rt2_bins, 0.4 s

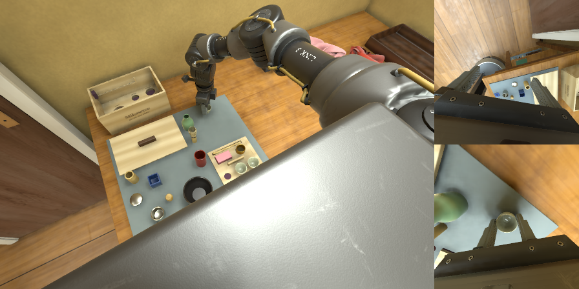R 612 -268 39, -1 0 -100, 73 -68 0, 42. L 411 371 318, 0 0 -100, 84 -54 0, 110. Base. Head -30 62. Camera 106 -32 739, 41 -23 -88, -50 -87 0

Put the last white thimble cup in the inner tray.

0 127 128 134 127 127 128 181 128 128 128 128 128 128 0 128 128 128 128 128
